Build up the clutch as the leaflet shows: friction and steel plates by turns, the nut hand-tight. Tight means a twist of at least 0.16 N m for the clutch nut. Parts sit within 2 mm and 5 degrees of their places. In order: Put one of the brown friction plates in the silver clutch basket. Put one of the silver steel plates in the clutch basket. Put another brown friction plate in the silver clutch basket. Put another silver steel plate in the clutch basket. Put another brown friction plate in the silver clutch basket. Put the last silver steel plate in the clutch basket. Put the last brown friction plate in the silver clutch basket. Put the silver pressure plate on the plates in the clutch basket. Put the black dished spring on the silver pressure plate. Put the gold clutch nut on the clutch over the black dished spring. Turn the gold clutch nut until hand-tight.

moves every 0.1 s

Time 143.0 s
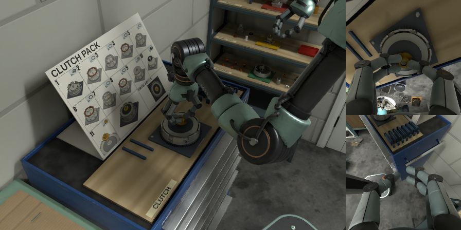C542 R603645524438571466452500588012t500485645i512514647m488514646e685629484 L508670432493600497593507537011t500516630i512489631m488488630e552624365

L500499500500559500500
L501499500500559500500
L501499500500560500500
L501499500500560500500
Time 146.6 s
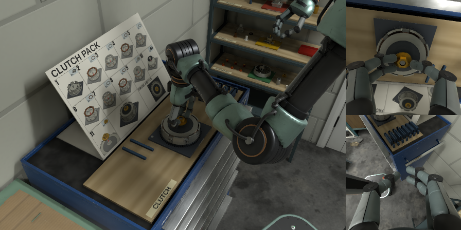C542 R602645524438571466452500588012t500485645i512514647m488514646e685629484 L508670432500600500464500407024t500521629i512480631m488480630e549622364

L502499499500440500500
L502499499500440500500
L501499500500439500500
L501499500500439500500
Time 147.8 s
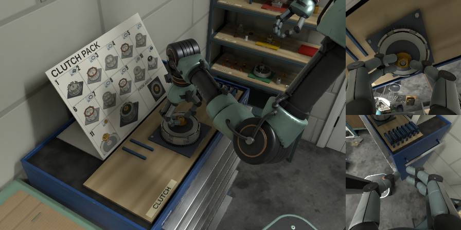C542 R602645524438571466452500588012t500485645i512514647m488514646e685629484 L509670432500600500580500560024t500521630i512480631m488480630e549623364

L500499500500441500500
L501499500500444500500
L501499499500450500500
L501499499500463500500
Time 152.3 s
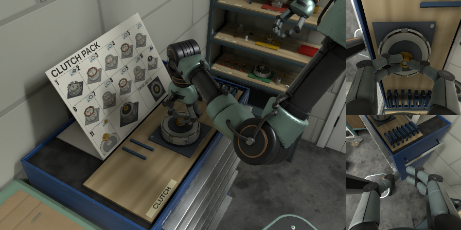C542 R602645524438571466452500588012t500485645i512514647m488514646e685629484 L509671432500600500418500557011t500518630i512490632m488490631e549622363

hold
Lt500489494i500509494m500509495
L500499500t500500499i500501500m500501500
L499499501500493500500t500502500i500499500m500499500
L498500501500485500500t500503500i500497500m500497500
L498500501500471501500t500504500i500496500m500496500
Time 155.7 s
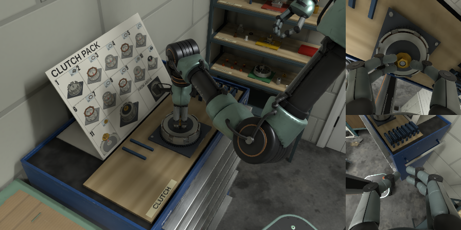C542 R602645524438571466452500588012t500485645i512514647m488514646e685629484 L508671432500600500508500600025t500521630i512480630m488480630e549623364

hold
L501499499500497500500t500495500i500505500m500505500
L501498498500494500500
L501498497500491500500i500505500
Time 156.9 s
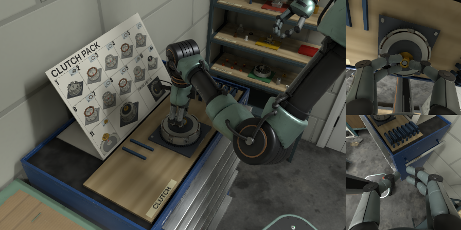C542 R603645524438571466452500588012t500485645i512514647m488514646e685629484 L508670432500600500546500589012t500518630i512490631m488490631e549622363

L499500500500559500500t500481488i500514491m500514491
L499500500500558500500
L500500501500560500500t500480487i500516490m500516490
L500500501500560500500
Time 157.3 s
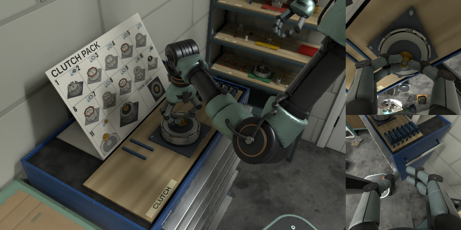C542 R603645524438571466452500588012t500485645i512514647m488514646e685629484 L508670432500600500597500524011t500518630i512489631m488490631e548622364

L500500501500559500500
L501500501500559500500
L501500502500561500500
L501500502500560500500
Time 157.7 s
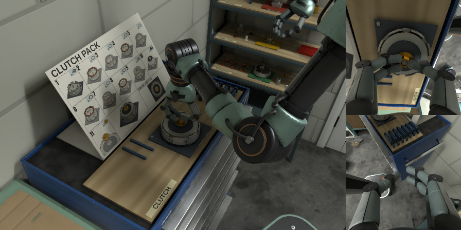C542 R602645524438571466452500588012t500485645i512514647m488514646e685629484 L508670432500600500583500444011t500518630i512490631m488490631e549623365

L502500501500559500500
L502500501501561500500
L503500501500560500500
L503500501500559500500
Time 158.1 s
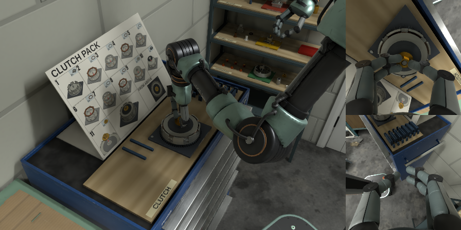C542 R602645524438571466452500588012t500485645i512514647m488514646e685629484 L508670433500600500511500401011t500518630i512490631m488490631e549623365

L503500500500559500500
L503500500500559500500
L503500499500560500500
L503500499500560500500
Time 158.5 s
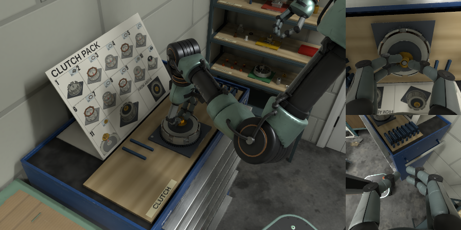C542 R602645524438571466452500588012t500485645i512514647m488514646e685629484 L509671433500600500433500426011t500518630i512490631m488490631e549623365

L503500499500560500500
L503500498500560500500
L502500498500559500500
L502500498500558500500
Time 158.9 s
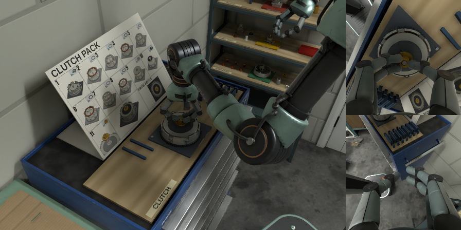C542 R602645524438571466452500588012t500485645i512514647m488514646e685629484 L509671432499600500400499501011t500518630i512490631m488490631e549623364

L502500498500555500500
L502500498499545500500
L501500498499530500500
L501500498500515500500
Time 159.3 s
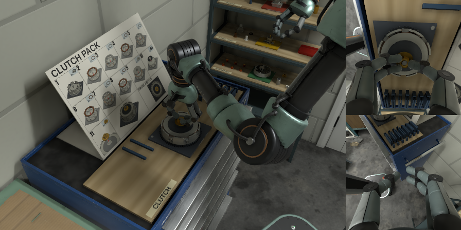C542 R602645524438571466452500588012t500485645i512514647m488514646e685629484 L509671432500600500416500555011t500517630i512490631m488490631e549623364

L502500498500505500500
hold
hold
L501500499t500485491i500512493m500512493
L500500500500499500500t500495497i500505498m500504498
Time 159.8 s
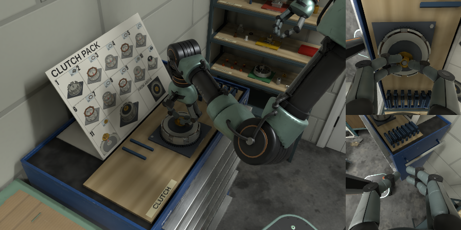C542 R602645524438571466452500588012t500485645i512514647m488514646e685629484 L509671432500600500418500557011t500518630i512490631m488490631e549623364

L499500500500493500500t500501500i500499500m500499500
L498500500500485500500t500502500i500498500m500498500
L498500500500471500500t500504500i500496500m500497500
L499500500500458500500t500505500i500495500m500496500
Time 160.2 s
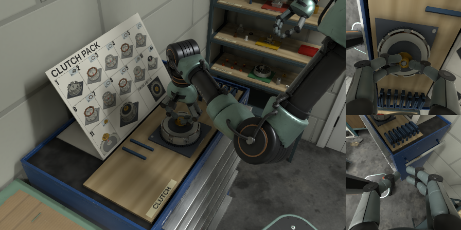C542 R603645524438571466452500588012t500485645i512514647m488514646e685629484 L509671432500600500407500538015t500519630i512488631m488487631e549623364

L500500500501448500500i500490500m500491499
L501499500501443500500t500501500i500491499m500491499
L501498499500441500500t500499500i500495500m500495500
L501498498500441500500i500499500m500499500
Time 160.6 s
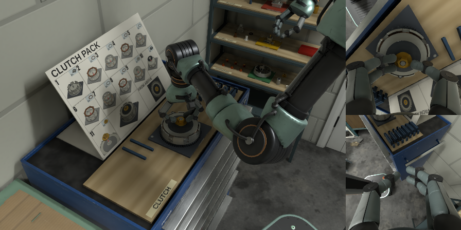C542 R602645524438571466452500588012t500485645i512514647m488514646e685629484 L508671432500600500408500460027t500522629i512479630m488479630e549623364

L501499499500441500500i500501500
L502499499500439500500
L502499499500439500500
L502499499500439500500
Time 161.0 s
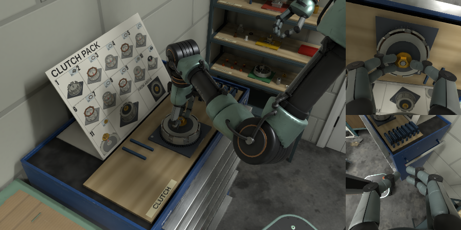C542 R602645524438571466452500588012t500485645i512514647m488514646e685629484 L508671432500600500469500405025t500522629i512479631m488479630e549623364

L501499499500440500500
L501499500500439500500
L501499500500440500500
L502499500500440500500
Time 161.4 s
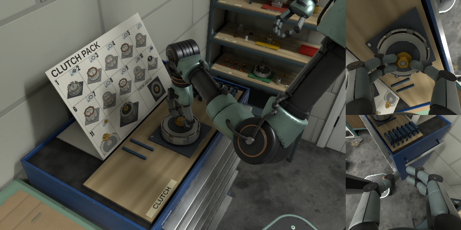C542 R602645524438571466452500588012t500485645i512514647m488514646e685629484 L509671432500600500553500415025t500522629i512479631m488480630e549623364

L501499499500440500500
L501499499501440501500
L501499500501440501500
L501499500500440500500
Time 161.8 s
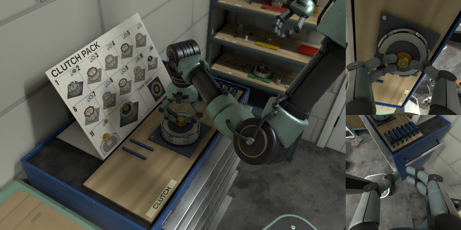C542 R602645524438571466452500588012t500485645i512514647m488514646e685629484 L509671432499600500599501484025t500522629i512479631m488480630e549623364

L501499500500440499500
L501499500500440500500
L501499500500440501500
L501499500500441500500
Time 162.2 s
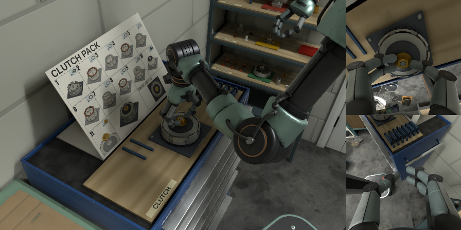C542 R602645524438571466452500588012t500485645i512514647m488514646e685629484 L509671432500600500576500565025t500522629i512479631m488480630e549623365

L501499499500445500500
L500499499500451500500
L500499499500463500500
L501499499500477500500
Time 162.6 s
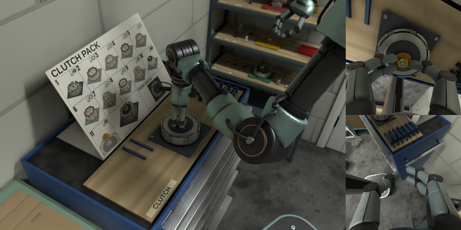C542 R602645524438571466452500588012t500485645i512514647m488514646e685629484 L508671432500600500518500598025t500522629i512479631m488480630e549623365

L501499499500488501500
hold
hold
L501499499500498500500t500496500i500504500m500504500
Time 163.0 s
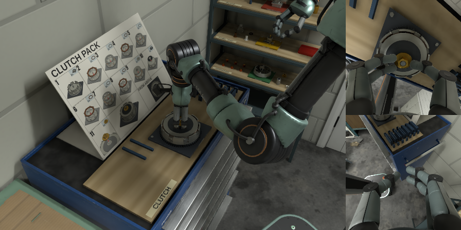C542 R602645524438571466452500588012t500485645i512514647m488514646e685629484 L508671432499600500507500600025t500522629i512479631m488480630e549623364

L501499499500495500500t500495500i500505500m500505500
L501499498500492500500i500505500m500505500
L502499497501491500500t500497500i500505500m500505500
L502499497501493500500t500502500i500505500m500505500
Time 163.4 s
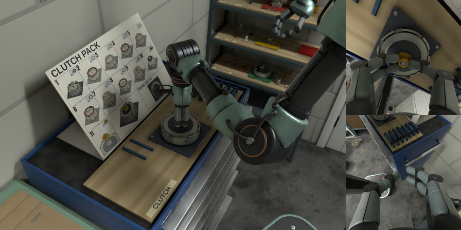C542 R602645524438571466452500588012t500485645i512514647m488514646e685629484 L509671432500600500497500600016t500517630i512485631m488485630e549623364

L501499498500498500500i500505500m500505500
L501499498499508500500i500505500m500505500
L500499499500519500500i500501500m500505500
L500499500500535500500i500499500m500505500
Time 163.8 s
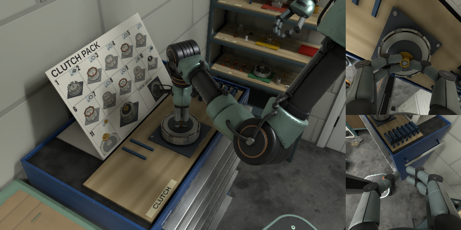C542 R602645524438571466452500588012t500485645i512514647m488514646e685629484 L509671431500600500503500600013t500520630i512489631m488490631e549622363

L499500500500549500500t500495498i500503498m500502498
L499500501500557500500t500487494i500509495m500506495
L498500501500559500500t500482489i500515491m500511492
L498499501500559500500t500481489i500517490m500513492
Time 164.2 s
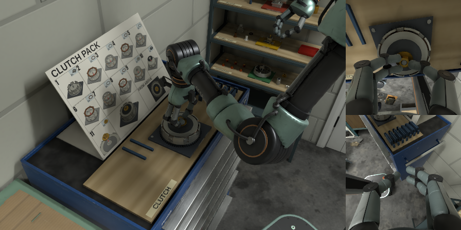C542 R603645524438571466452500588012t500485645i512514647m488514646e685629484 L509671431500600500574500568011t500518629i512488631m488492630e549622364

L498499502500559500500t500481488i500518489
L499500502501560500500m500513492
L499500503501561500500
L500500503500560500500
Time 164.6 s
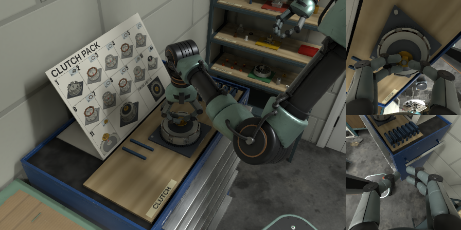C542 R603645524438571466452500588012t500485645i512514647m488514646e685629484 L508671432500600500600500491011t500518629i512488631m488492630e549622364

L501500504500560500500
L502500504500559500500
L502500503501559500500
L503500503501559500500
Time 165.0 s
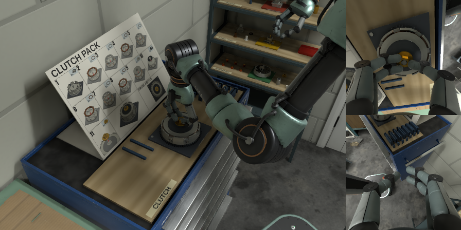C542 R602645524438571466452500588012t500485645i512514647m488514646e685629484 L508671432500600500558500419011t500518630i512488631m488492630e549623365

L504500503500559500500
L504500502500560500500
L505500502500560500500
L505500501500559500500
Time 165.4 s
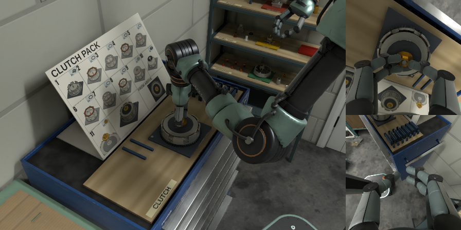C542 R602645524438571466452500588012t500485645i512514647m488514646e685629484 L508671433500600500478500402011t500518630i512488631m488492630e549623365

L505500500500560500500
L505500500501560500500
L505500499500560500500
L504500498500559500500
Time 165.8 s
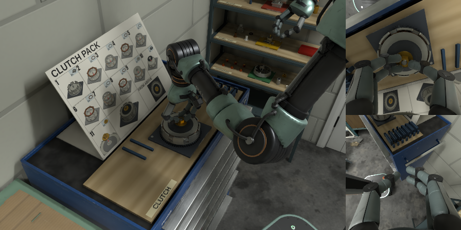C542 R602645524438571466452500588012t500485645i512514647m488514646e685629484 L509671433500600500412500452011t500518630i512488631m488492630e549623365

L504500498500559500500
L503500497500558500500
L503500497500556500500
L502500497500544500500
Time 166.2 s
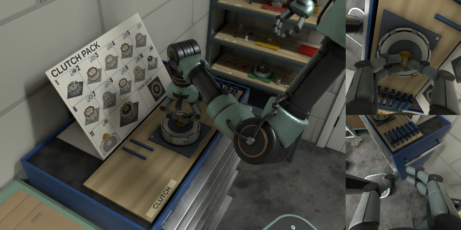C542 R602645524438571466452500588012t500485645i512514647m488514646e685630484 L509671432500600500405500531011t500518630i512488631m488492630e549623364

L502500497500531500500
L502500497500516500500
hold
hold
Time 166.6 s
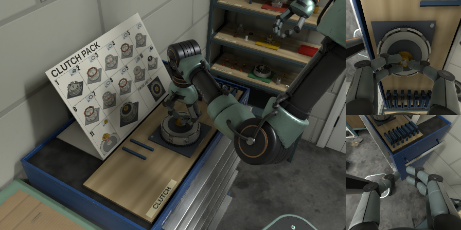C542 R602645524438571466452500588012t500485645i512514647m488514646e685629484 L509671432499600500418499557011t500518630i512488631m488492630e549623364

L501500498t500485491i500515491m500509495
L500500499500499500500t500495497i500505497m500503498
L499500499500493500500t500501500i500499500m500499500
L498500500500485500500t500502500i500498500m500498500
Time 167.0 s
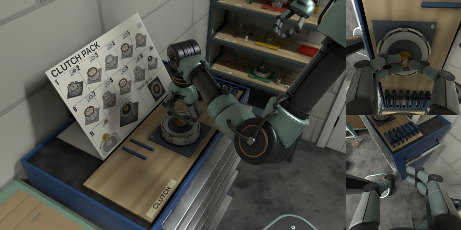C542 R603645524438571466452500588012t500485645i512514647m488514646e685629484 L509671432500600500414499551012t500518629i512487631m488491630e549623364

L498500499500471500500t500504500i500496500m500497500
L499500499500458500500t500505500i500495500m500496500
L500500499500448500500i500492500m500489500
L500499499500443500500t500501500i500495500m500488500
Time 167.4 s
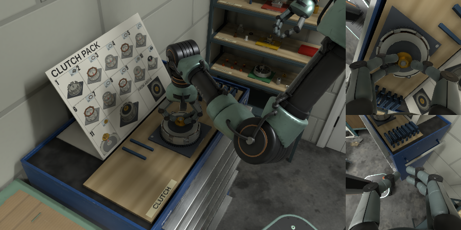C542 R602645524438571466452500588012t500485645i512514647m488514646e685629484 L508671432500600500400500492024t500523629i512481631m488484630e549623365

L501499499501441500500t500499500i500497499m500492500
L502498499501439500500t500498500i500500499m500498500
L502499499500441500500m500501500
L501499499500440500500
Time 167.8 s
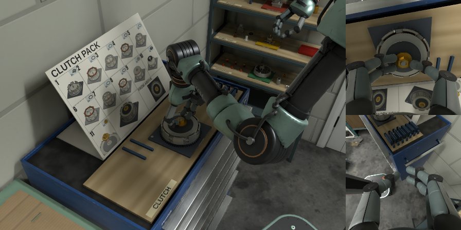C542 R602645524438571466452500588012t500485645i512514647m488514646e685629484 L508671432500600500441500419025t500521629i512480630m488479630e549623364

L501499499500440500500
L501499499500441500500
L502499500500441500500
L502499500501440500500
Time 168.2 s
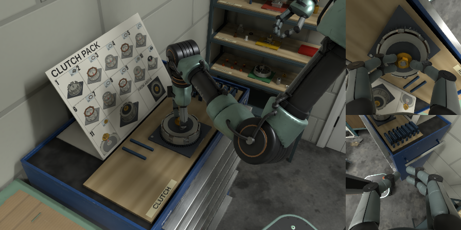C542 R602645524438571466452500588012t500485645i512514647m488514646e685629484 L509671432500600500523500403025t500521629i512480630m488480630e549623364

L502499500501440500500
L501499499500441500500
L501499499500441500500
L501499500500440500500
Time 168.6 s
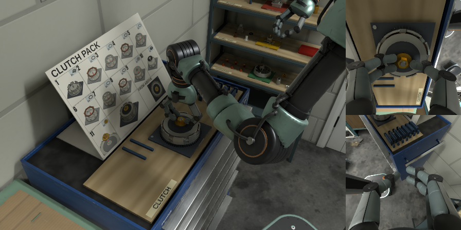C542 R602645524438571466452500588012t500485645i512514647m488514646e685629484 L509671432500600500588500453025t500521629i512480630m488480630e549623364

L501499500500440500500
L501499500500439500500
L501499500500440500500
L501499500500440500500
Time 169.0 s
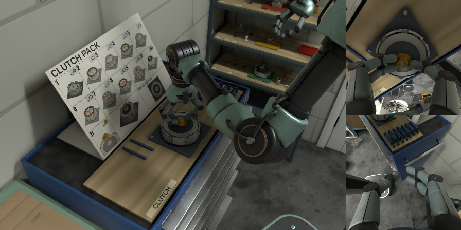C542 R602645524438571466452500588012t500485645i512514647m488514646e685629484 L509671433500600500593500537025t500521629i512480630m488480630e549623365

L501499499500440500500
L501499499500441501500
L500499499500444501500
L500499500500450500500
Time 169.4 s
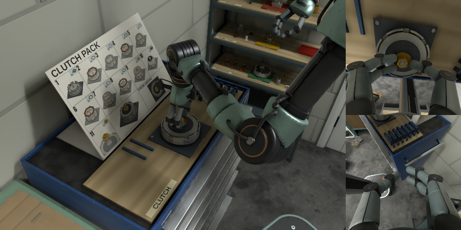C542 R602645524438571466452500588012t500485645i512514647m488514646e685629484 L509671432500600500537500593025t500521629i512480630m488480630e550623365

L500499500500463500500
L501499499500476500500
L501499499500488500500
hold
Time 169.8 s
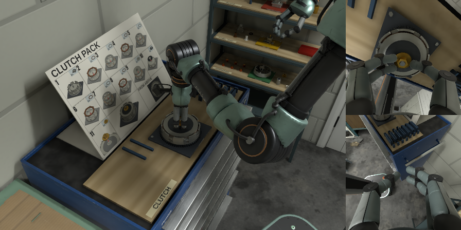C542 R602645524438571466452500588012t500485645i512514647m488514646e685629484 L509671433500600500508500600025t500521629i512480630m488480630e549623365

hold
hold
L501499499500503500500
L501499499500505500500
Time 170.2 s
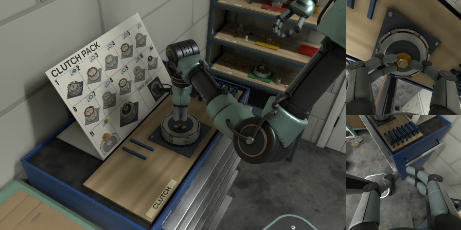C542 R602645524438571466452500588012t500485645i512514647m488514646e685629484 L509671433500600500510500600025t500521629i512480630m488480630e549623365

L501499499500510500500
L501499499500515500500
L501499498500518500500
L500499498501520500500
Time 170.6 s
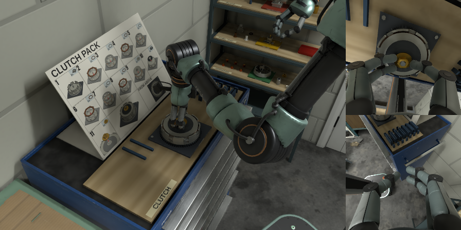C542 R602645524438571466452500588012t500485645i512514647m488514646e685629484 L509671432500600500530500595025t500521629i512480630m488480630e549623365

L500499498501521501500
L500498499500521501500t500496500i500504500m500504500
L501498499500520500500i500505500m500505500
L501499499500519500500t500496500i500505500
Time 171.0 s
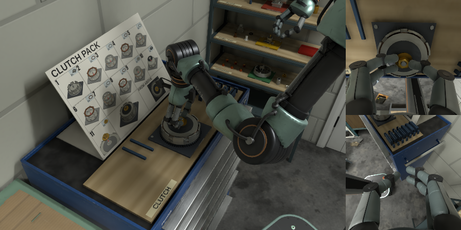C542 R602645524438571466452500588012t500485645i512514647m488514646e685629484 L508671432500600500557500582018t500518629i512483630m488483630e549623364

L501500498500516500500t500497500i500505500m500505500
L501499498500512500500t500502500i500505500m500505500
L500499498500507500500i500505500m500505500
L500499498500504500500i500505500m500505500
